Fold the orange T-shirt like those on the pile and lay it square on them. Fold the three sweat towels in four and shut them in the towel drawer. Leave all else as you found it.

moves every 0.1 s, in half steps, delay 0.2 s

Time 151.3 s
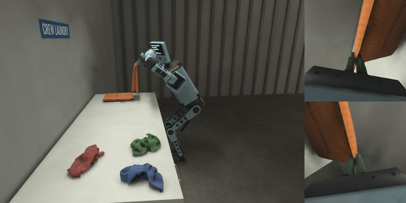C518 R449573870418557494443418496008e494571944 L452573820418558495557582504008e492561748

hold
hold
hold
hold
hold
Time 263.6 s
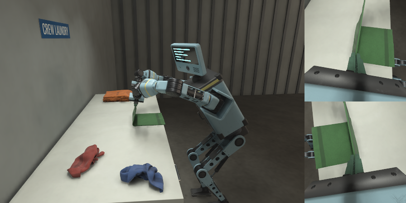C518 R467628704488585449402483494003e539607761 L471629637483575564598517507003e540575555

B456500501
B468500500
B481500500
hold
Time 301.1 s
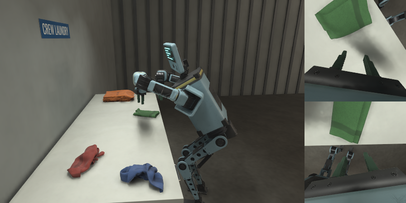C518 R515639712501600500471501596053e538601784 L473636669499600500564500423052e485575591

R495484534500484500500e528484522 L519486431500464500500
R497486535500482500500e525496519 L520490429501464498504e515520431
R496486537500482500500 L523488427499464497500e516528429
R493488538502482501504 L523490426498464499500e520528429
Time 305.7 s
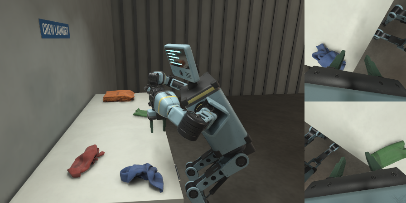C518 R501630644501600501418500557060e535598709 L508630511500600499597500526060e543593445

B490536514
B491535513
B491534513
B491533513
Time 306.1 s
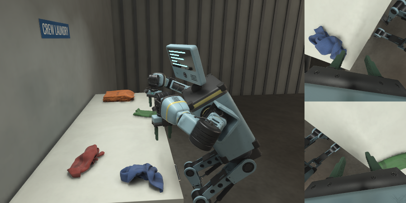C518 R501630623501600501416500554060e533598689 L515630490500600500595500530060e552593426

B492531513
B493529512
B493528511
B493526509
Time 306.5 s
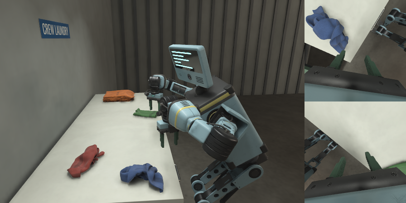C518 R502630605501600501413500550060e531598672 L521630473500600500594500534060e561593410

B493524509
B494521508
B495519508
B496517507
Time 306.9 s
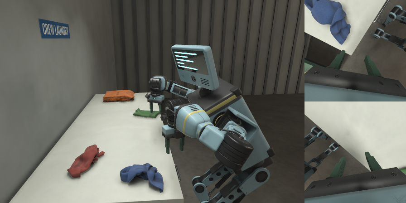C518 R504630591500600501412500548060e531598659 L526630459500600500593500537060e568593398

B497514506
B497512504
B497509503
B498506502
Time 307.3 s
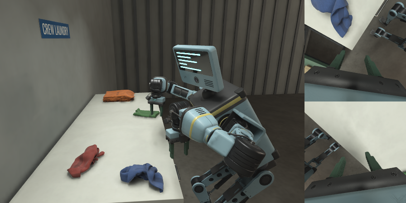C518 R505630582501600501411500546060e530598651 L529630451500600500592500538060e572593391

B499504502
hold
hold
hold
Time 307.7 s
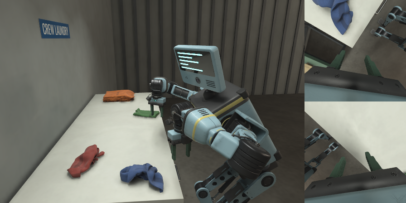C518 R505630580500600501411500546060e531598649 L530630449500600500592500539060e574593389

R493500485500498500500 L494498506500492500500
R483502464500494500503e478486471 L488498511500482500503
R473502444500490500500 L480500516500474500500
R468502434500490500500 L474498521500470500500
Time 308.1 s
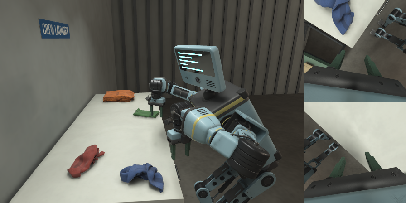C518 R503631577501600501410500544063e528596646 L529630451501600499589500545063e572592389

R467502430500488500500 L473496523500466500500
R467502430499488502500 L476498521500466500500
R465502429499488502500 L476498521502466501500
R465504429500488500503e470492433 L473498523502466501503
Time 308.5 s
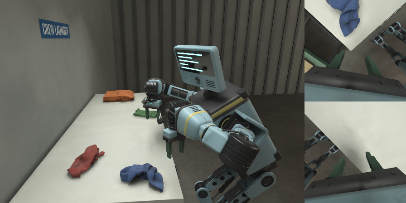C518 R496631561500600501407500536063e519595632 L524629455501600499575500566063e565589393

R465504429500488500500 L473496523500466500500e475480519
R465502429497488501503 L473496523500466500500e476478519
R467502430497488501500 L473496523499466502500
R467502430499490502500 L476498521499466502500
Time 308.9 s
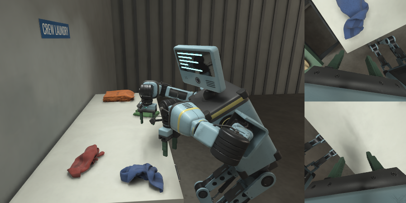C518 R488631545501600500404501527067e512594616 L518628460501600500555500583066e560585397

R465502429499490502500 L476498521502466501500
R465502429499488502503 L473498523502466501504
R465502429499488502500 L473496523500466500500
R466502431499488502500 L476496521500468500500
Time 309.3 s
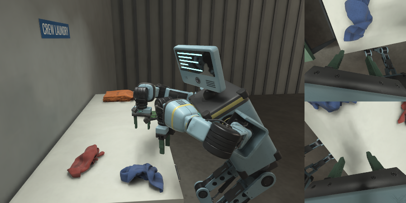C518 R480632530500600500402500518070e509594599 L512628465500600500531500595070e554582402

R474502447499490502500 L482498517500476500500
R483500463 L486500510499484502500e492488512
R489498482499498502500 L494500506499490502500
hold
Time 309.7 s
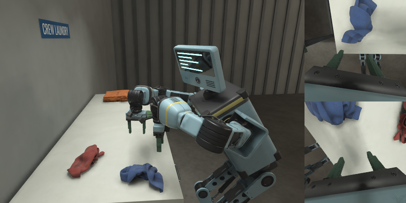C518 R475632518500600500401500512070e509594584 L507627469500600500513500599070e550580405

R500500500
hold
hold
R498500495497506497500
R494502487491514495497
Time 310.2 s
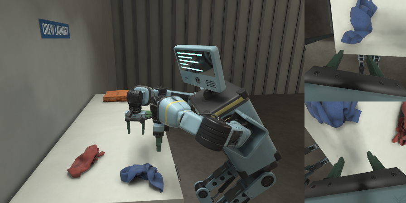C518 R474632517500600500401500511070e510594583 L507627469500600500511500599070e550579406

R492504480487522494500e499500491
R491506476486528491500
R489508475486530491500
R489512477484530490497
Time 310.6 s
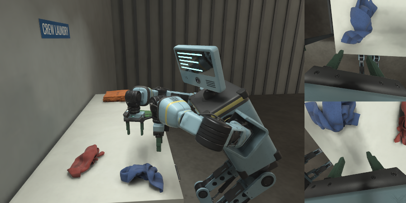C518 R473633514503600493403505524067e510595582 L507627469500600500511500599070e550579406

R489514477484530490500
R488516479486530491500
R491516478485528493500
R491520478484530492496
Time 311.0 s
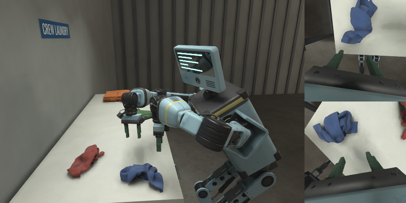C518 R470636509508598481412516544064e509599581 L507627469500600500511500599070e550579406

R489522482484530490500
R491522484484528490500
R491522482484528490500
R491524482484530490496
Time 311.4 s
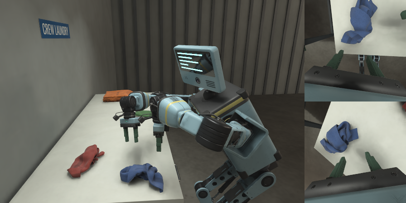C518 R468640504508594468425527561060e508604583 L507627469500600500511500599070e550579406

R491524484484530490500e498524518
R491524484484530490500e498520518
R493526485484528490500
R494528487485526489500 L500500500
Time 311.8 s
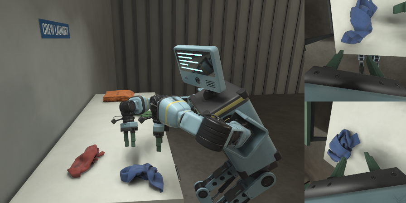C518 R466645501506589456443540572056e508610586 L507627469500600500511500599070e550579406

R493528489484526484500
R494534487485524482496
R493540489483524482500
R495542490483524482500
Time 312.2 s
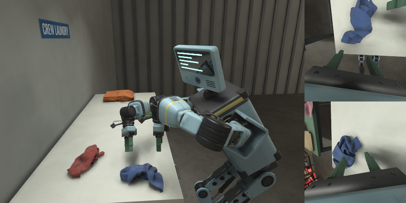C518 R465652498505583445464553577056e508617589 L507627469500600500511500599070e550579406

R497544490483522482500
R497544490485522482500
R496538494488518485500
R497526497491512490500
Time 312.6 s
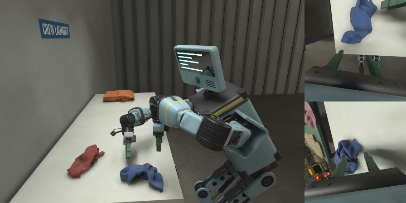C518 R464662495505575434486566574052e509627591 L507627469500600500511500599070e550579406

R498512499496506494500
R498504499
hold
hold
